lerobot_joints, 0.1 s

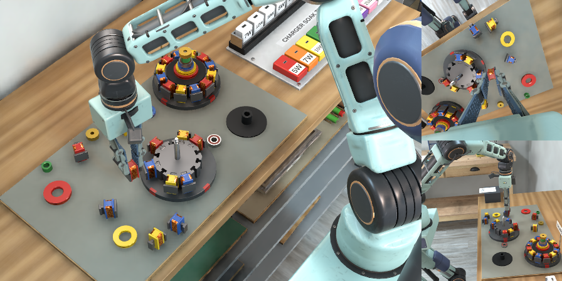R joints 30 45 68 103 -46 66 -114, 490 143 124, 0 -1 -100, 21 98 -1, 19. Torso joints 306. Base. Camera -116 623 1106, 41 -49 -77, -77 -64 0
{"j1.pos": 29.9, "j2.pos": 44.8, "j3.pos": 68.1, "j4.pos": 102.6, "j5.pos": -46.5, "j6.pos": 66.1, "j7.pos": -114.0, "grip.pos": 14, "t1.pos": 305.7, "forward.pos": 0.0, "left.pos": 0.0, "turn_left.pos": 0.0}

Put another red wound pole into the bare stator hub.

{"j1.pos": 33.4, "j2.pos": 44.2, "j3.pos": 70.6, "j4.pos": 105.5, "j5.pos": -46.3, "j6.pos": 65.8, "j7.pos": -119.3, "grip.pos": 0, "t1.pos": 305.8, "forward.pos": 0.0, "left.pos": 0.0, "turn_left.pos": 0.0}
